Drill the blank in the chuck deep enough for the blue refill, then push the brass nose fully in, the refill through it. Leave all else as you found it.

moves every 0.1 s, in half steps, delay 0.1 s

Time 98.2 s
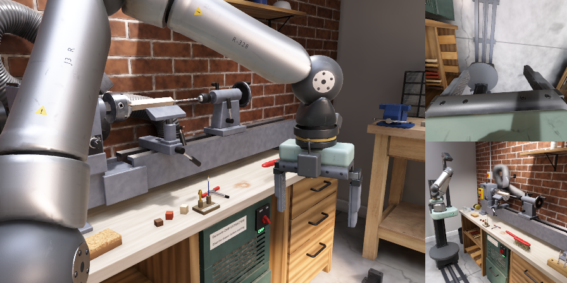C514 R543565377505600501583496444110e457470373

hold
R501496506498492500500
R499490516498482500500
R499484526496470499500
R500480533494460501500
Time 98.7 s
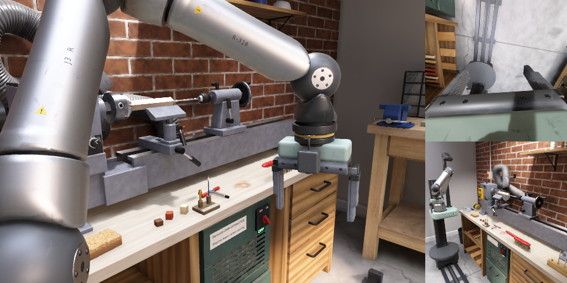C514 R543563380506600500588495453110e457469373

R499476538494454501500
R499474540494452499500
R499474540492452499500
R500476543492452501500
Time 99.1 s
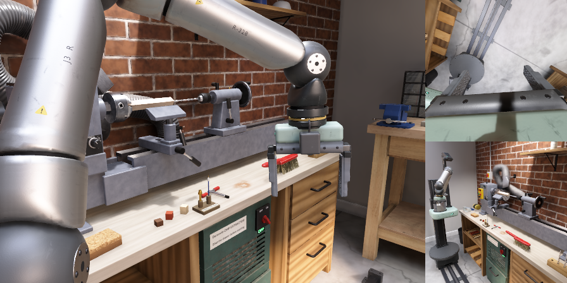C514 R542558388506600497599493486110e456468371

R500476543494450499500
R499476540494450497500
R497478540494452497500
R498480542496452497500
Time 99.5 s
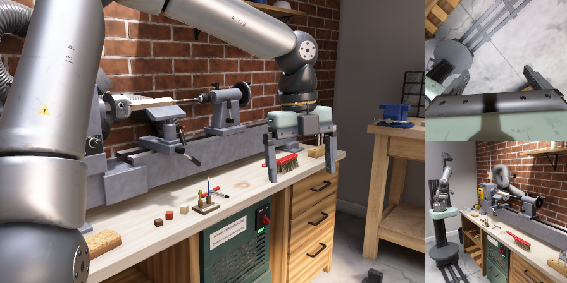C514 R542552397510599495597492525110e456468370

R499480540496452497500
R499478540496452497500
R496480542497450495500
R497482540499450496500
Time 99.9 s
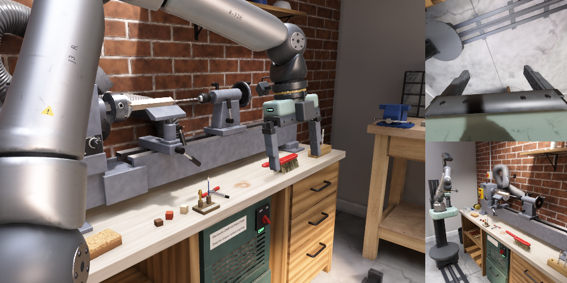C514 R541548407513599496581491559110e456467368

R494482542501452496500
R494484542501452494500
R494484542501450494500
R495484540501450494500
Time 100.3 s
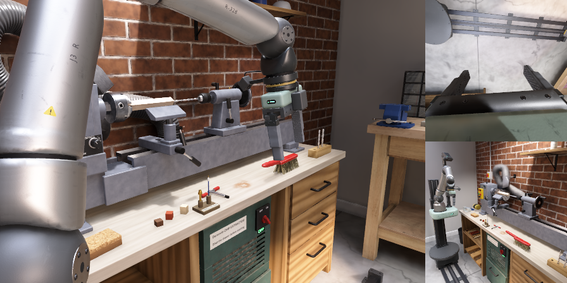C514 R540544416518598502552489585110e456465366

R493484539501452494500
R486482540501452492500
R482480539503452493500
R479476539503452493500
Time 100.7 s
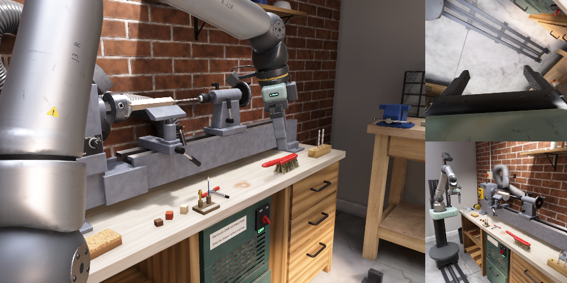C514 R538540425521597510516486598110e457464363

R477474538502452490500
R473474538502452490500
R467470537502452490500
R463466536502452488500
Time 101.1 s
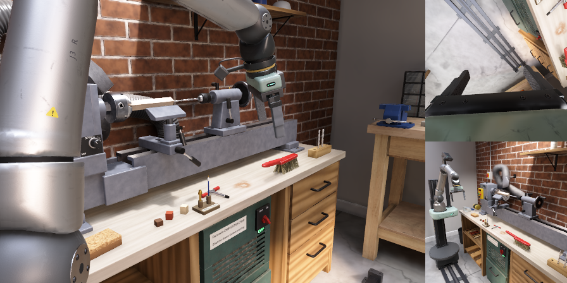C514 R532534433522596520479485596110e457462358

R459464537503452486500
R455462534503452486500
R451460534503454486500
R447456533505454487500
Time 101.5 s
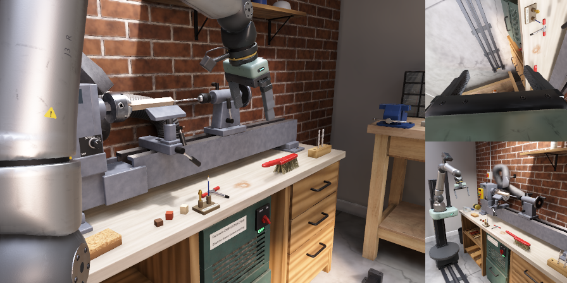C514 R522526441522593530444487582110e456460352

R443454532505454485500
R440452529503454484500
R442454528503456484500
R446460527503462486500
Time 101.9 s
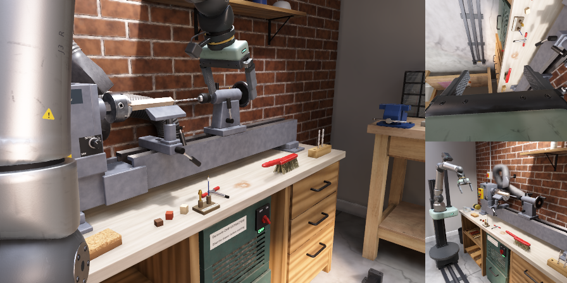C514 R509516447520589540417494556110e454458345

R458466521502470488500
R466476516503476493500
R480486509503486496500
R491494502
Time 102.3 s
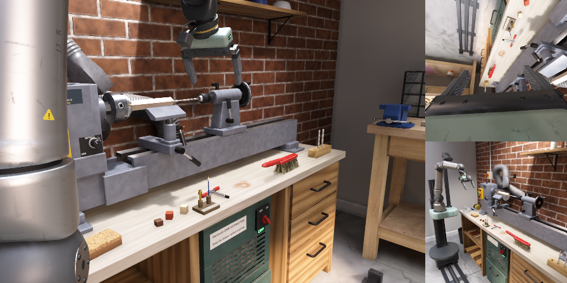C514 R501509451518587547407499537110e454458341

hold
R502500500500500500500
hold
hold
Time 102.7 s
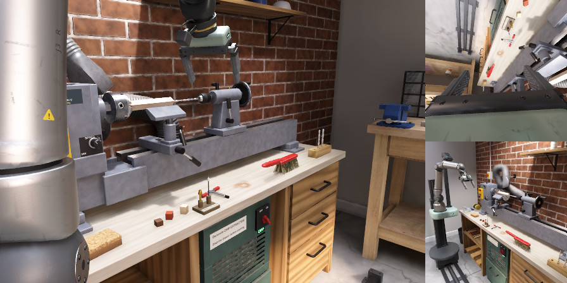C514 R500509452518586547407500536110e454457341

B501500501
B503500504
B507500508
B510500512
B514499516
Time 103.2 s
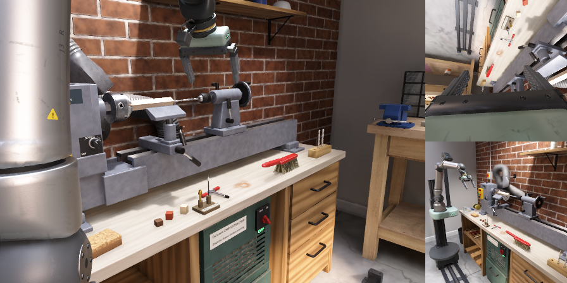C514 R499509453517586547406500535110e454458342

B517499521
B521499525
B524498528
B528497531
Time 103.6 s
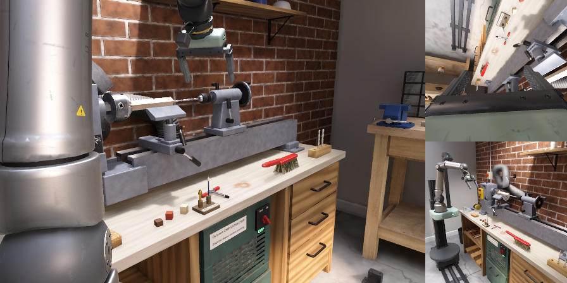C514 R496509462514587548404500529110e458458348

B532496535
B536495538
B539493541
B542491545
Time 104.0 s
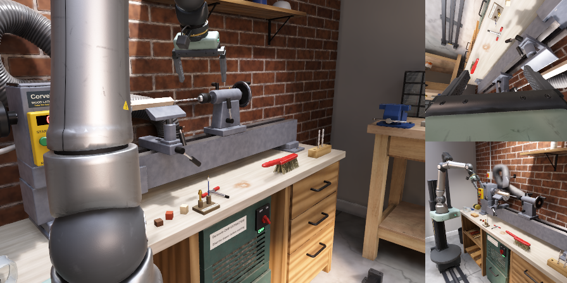C514 R491509476509586549402500519110e465458359

B545489548
B549486550
B552484552
B554481554
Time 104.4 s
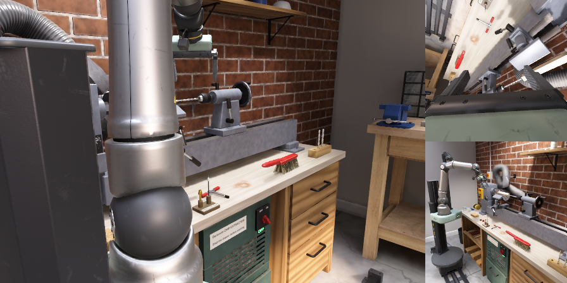C514 R485509493502587550400500504110e476458374

B556476557
B558473559
B559470560
B559465561
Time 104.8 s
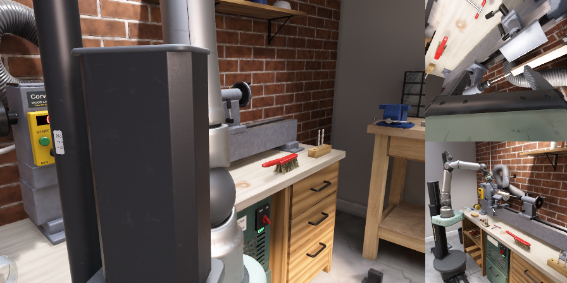C514 R478508512493586550401500487110e490457393

B559461562
B559458563
B558455564
B555452564
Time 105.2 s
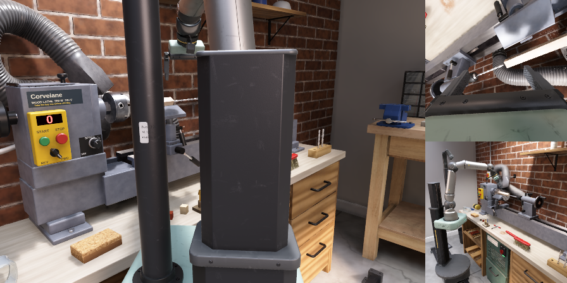C514 R473509529484587547405500468110e507458414

B553449564
B550447564
B547444563
B543443562
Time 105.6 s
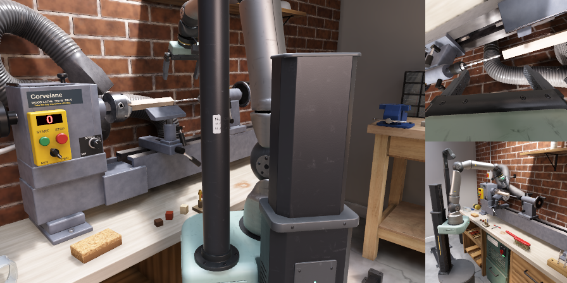C514 R469509541475587543413500450110e526458435

B539443561
B535444560
B531444559
B527445557
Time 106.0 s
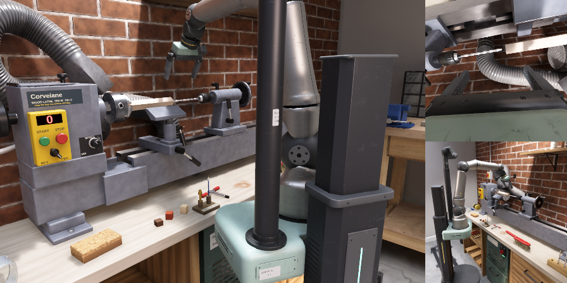C514 R468509547467587538424500435110e543458454

B524447555
B520449553
B517451551
B514454548
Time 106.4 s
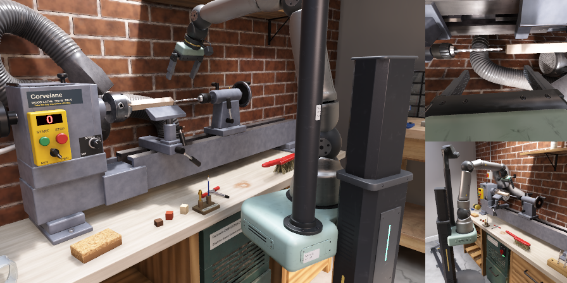C514 R468509549461587531437500423110e559458470

B511457545
B508461542
B506465538
B505468535
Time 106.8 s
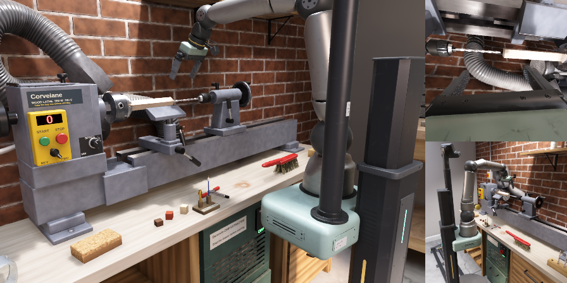C514 R470509546457587526448500414110e571458481

B504471532
B503475529
B501479525
B500482520
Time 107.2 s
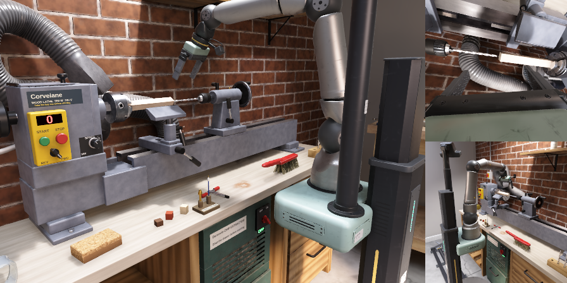C514 R472509543455587521457500410110e579458488

B501486516
B501489513
B500493509
B499496505
